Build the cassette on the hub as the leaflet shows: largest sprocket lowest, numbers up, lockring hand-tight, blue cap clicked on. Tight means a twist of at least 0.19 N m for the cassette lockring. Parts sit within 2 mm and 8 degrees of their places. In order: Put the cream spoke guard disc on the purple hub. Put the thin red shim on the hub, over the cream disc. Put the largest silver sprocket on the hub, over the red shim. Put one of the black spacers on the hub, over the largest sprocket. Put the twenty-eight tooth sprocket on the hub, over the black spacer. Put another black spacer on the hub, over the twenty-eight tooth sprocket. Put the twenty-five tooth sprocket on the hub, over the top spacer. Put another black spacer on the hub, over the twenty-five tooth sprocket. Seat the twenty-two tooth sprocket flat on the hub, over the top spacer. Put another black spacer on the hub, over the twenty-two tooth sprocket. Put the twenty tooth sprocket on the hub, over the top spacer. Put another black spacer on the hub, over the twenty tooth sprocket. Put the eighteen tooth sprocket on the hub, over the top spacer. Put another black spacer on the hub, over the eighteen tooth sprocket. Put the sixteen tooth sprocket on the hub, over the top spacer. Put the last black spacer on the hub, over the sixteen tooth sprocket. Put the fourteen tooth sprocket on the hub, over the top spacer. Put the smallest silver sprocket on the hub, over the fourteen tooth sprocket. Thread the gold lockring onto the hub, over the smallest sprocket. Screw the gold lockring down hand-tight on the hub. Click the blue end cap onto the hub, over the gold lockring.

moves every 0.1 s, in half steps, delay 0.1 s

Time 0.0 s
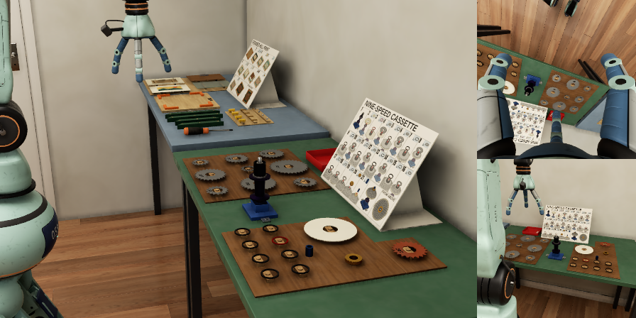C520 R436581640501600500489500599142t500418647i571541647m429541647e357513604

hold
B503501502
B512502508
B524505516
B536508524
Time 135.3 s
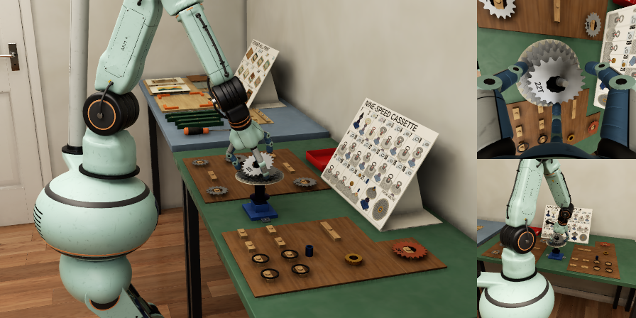C520 R514647640529588537595479476100t500442647i550529647m450530647e450520634

hold
Rt500506500i496498500m504497500
hold
Rm504497500
Ri496498500m504498500
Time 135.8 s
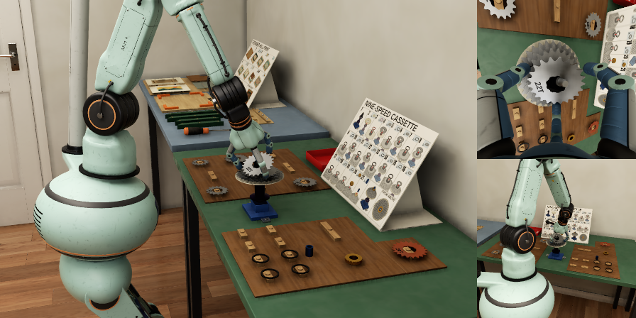C520 R514647640529588537595479476091t500447647i547527647m453527647e450520634

Ri496498500m504498500
Ri496498500m504498500
Rt500498500i499500500m501499500
Rt500502500i495497500m505497500
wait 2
R502498501
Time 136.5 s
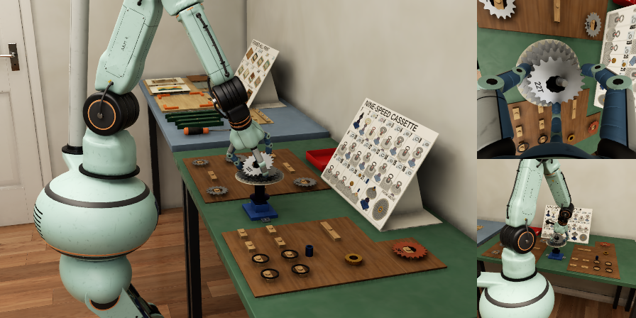C520 R514647640529588537595479476088t500447647i544525647m455526647e450520634

R502494501
R502492504
R502492504
hold
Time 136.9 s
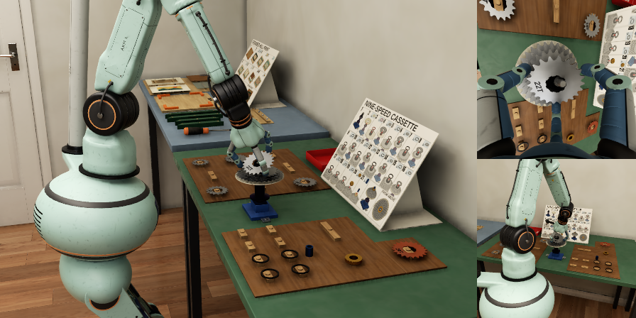C520 R515645641529588537595479476088t500447647i544525647m455526647e449519635

hold
hold
R502496501496500505500
R503494502493502509500
R505492504490504510500
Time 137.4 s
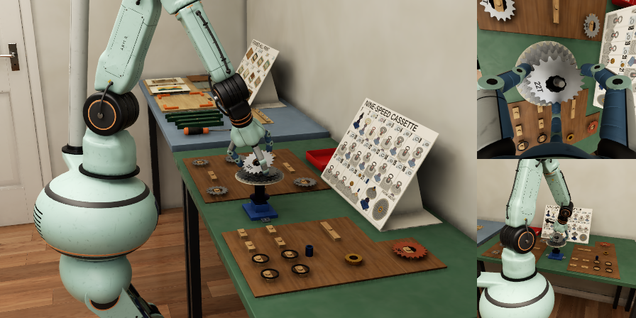C520 R515645641527589536595481476088t500447647i544525647m455525647e449519636

R505492504489504511500
R505492504487506513500
R505494504485506516500
R505496507484508518500
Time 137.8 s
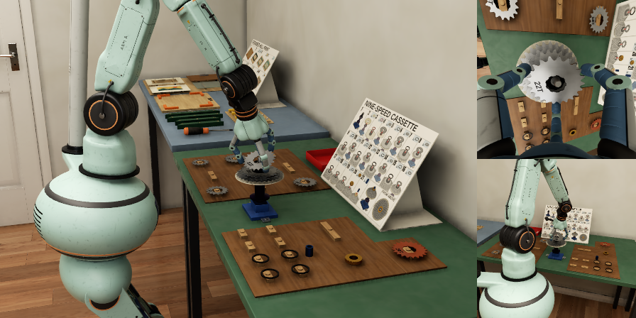C520 R516643642520594526596487474088t500447647i544525647m455525647e448519638

R503500505482510516500
R503500505482510516500
R505498504482510516500
R502500504480510515500
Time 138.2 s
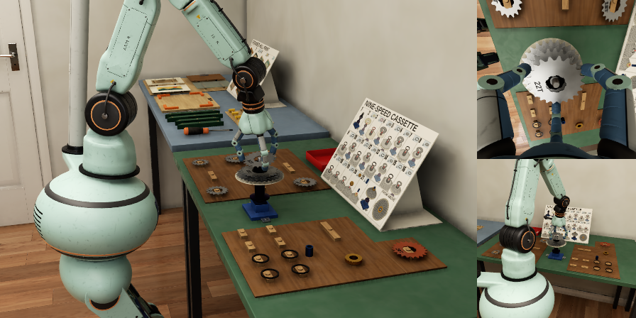C520 R516643642509599513595495469088t500447647i544525647m455525647e450520640

R501502506477510513500
R501502506475510509500
R503502505477508507500
R501502506481506505500
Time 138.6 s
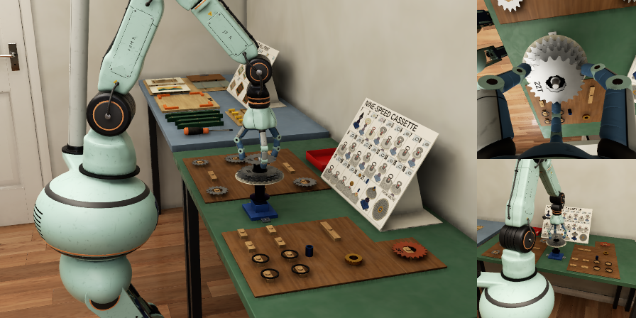C520 R516643643501600495593497462088t500447647i544525647m455525647e454521643

R500502503485504503500
hold
R500500500
R500500500500502500500
